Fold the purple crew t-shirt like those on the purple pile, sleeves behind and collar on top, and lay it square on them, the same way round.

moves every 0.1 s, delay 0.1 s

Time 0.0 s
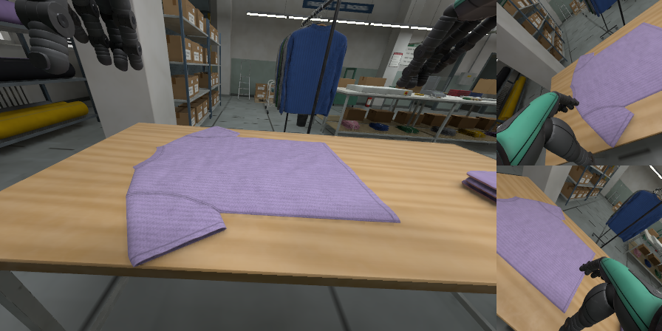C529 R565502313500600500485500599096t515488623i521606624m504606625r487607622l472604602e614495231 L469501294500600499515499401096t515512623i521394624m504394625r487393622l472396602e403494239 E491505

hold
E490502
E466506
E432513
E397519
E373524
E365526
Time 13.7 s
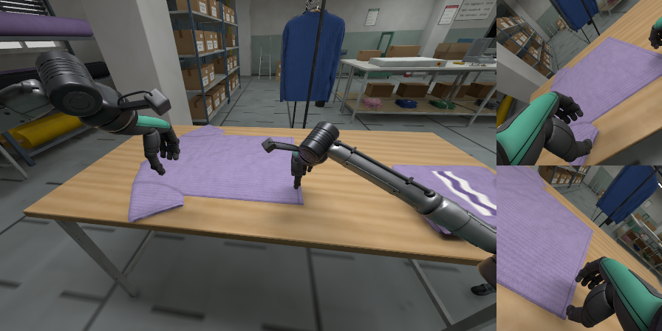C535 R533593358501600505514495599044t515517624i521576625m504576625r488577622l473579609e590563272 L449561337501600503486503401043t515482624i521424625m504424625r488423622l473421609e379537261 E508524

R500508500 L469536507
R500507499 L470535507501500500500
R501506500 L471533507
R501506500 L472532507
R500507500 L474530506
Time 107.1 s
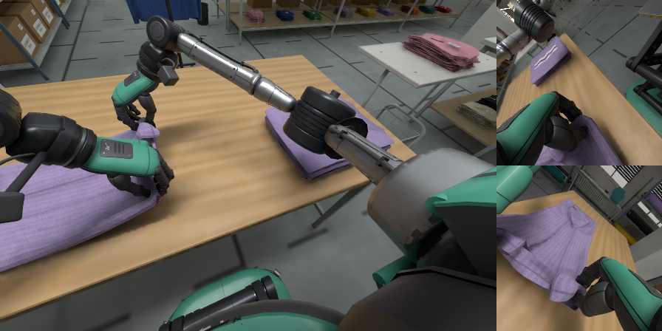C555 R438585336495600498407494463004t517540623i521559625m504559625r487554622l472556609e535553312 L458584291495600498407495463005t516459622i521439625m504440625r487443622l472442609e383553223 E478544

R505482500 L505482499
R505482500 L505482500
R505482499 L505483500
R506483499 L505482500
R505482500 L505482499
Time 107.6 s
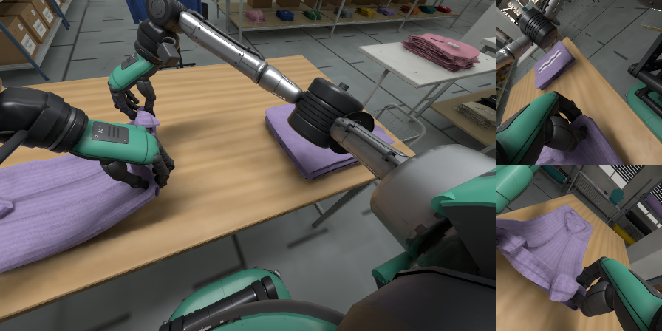C554 R440576336495600498407494463004t517540623i521559625m504559625r487554622l472556609e536550313 L460576290495600498407495463005t516459622i521439625m504440625r487443622l472442609e383551227 E478544

R505482500 L506482500
R505481499 L506482500
R506482499 L505482500
R506481499 L506481500
R506481500 L506482500
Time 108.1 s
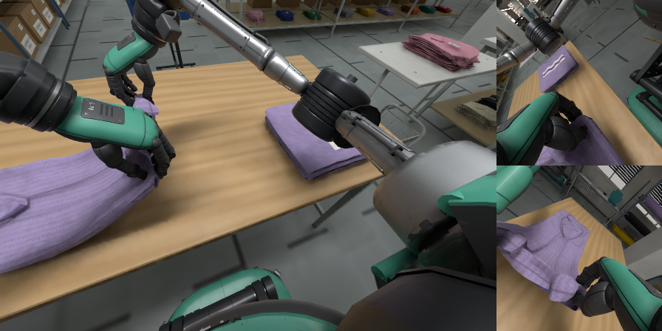C554 R443567336495600498407494463004t517540623i521559625m504559625r487554622l472556609e538547315 L463567290495600498407495463005t516459622i521439625m504440625r487443622l472442609e384548232 E478544

R506481500 L506481500
R506481500e504489503 L506481500
R506481499 L506481500e502489509
R507481499 L507481499
R507480499 L507480499
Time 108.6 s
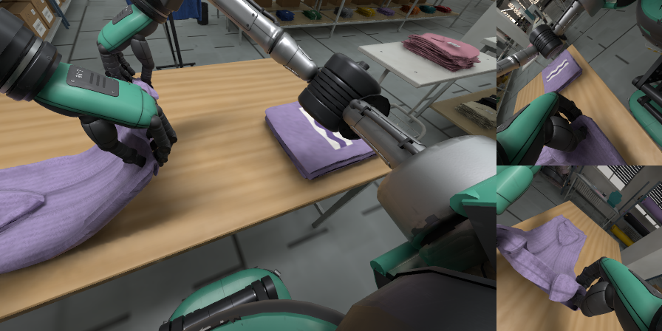C555 R446558336495600498407495463004t517540623i521559625m504559625r487554622l472556609e539542316 L466557290495600498407494463005t516459622i521439625m504440625r487443622l472442609e386544237 E478544

R506480499 L507480499
R506480500 L506480500
R506482500 L506482500
R504488500 L504488500
R502495499 L502495500
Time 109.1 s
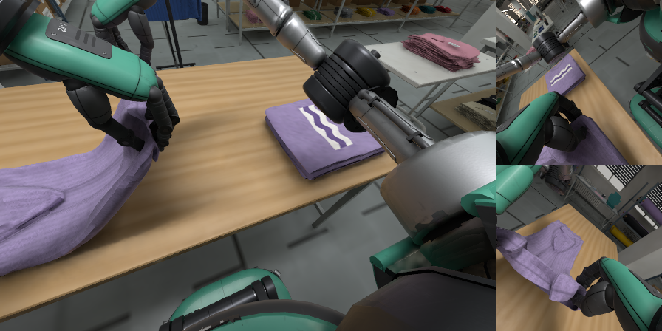C555 R449548336495600498407495463004t517540623i521559625m504559625r487554622l472556609e540537316 L469548290495600498407494463005t516459622i521439625m504440625r487443622l472442609e388539242 E478544

hold
hold
hold
hold
hold
hold
R500499500
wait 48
B500496500
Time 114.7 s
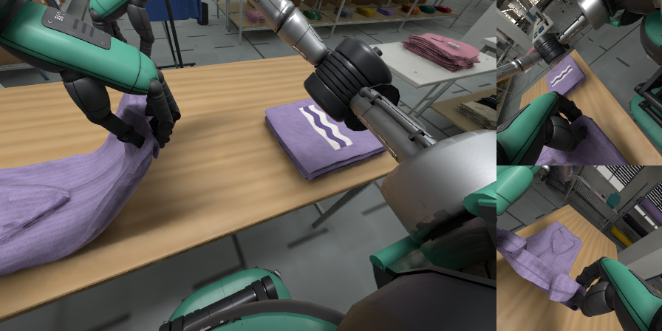C555 R449547336495600498407495463004t517540623i521559625m504559625r487554622l472556609e540537316 L469546290495600498407494463005t516459622i521439625m504440625r487443622l472442609e389538243 E478544

B500489500
L501499500500499500500 B500479500
B500470501
B500461501
B500453501
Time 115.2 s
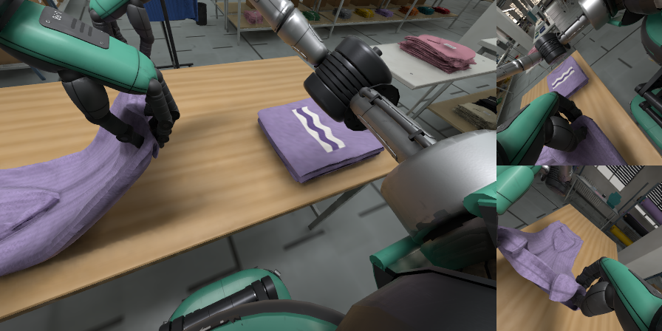C554 R449547336495600498407495463004t517540623i521559625m504559625r487554622l472556609e539537316 L469546290495600498407495462005t516459622i521439625m504440625r487443622l472442609e387538242 E478544

L502500500 B500446500
B500440501
B500436501
B500433501
B500431501
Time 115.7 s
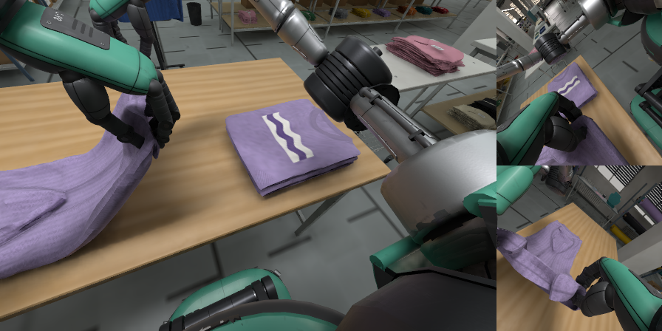C555 R449547336495600498407495463004t517540623i521559625m504559625r487554622l472556609e537537315 L469546290495600498407495463005t516459622i521439625m504440625r487443622l472442609e385538241 E478544

B500431501
B500432501
B500435501
B500438501
B500443501
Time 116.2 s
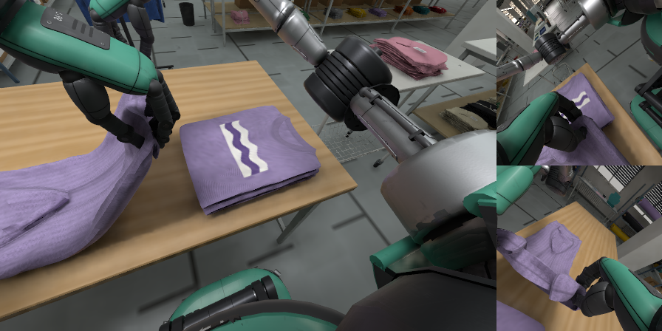C555 R449547336495600498407494463004t517540623i521559625m504559625r487554622l472556609e537537315 L469546290495600498407494463005t516459622i521439625m504440625r487443622l472442609e385538241 E478544

B500450501
B501458501
B500466500
B500474500
B500484500
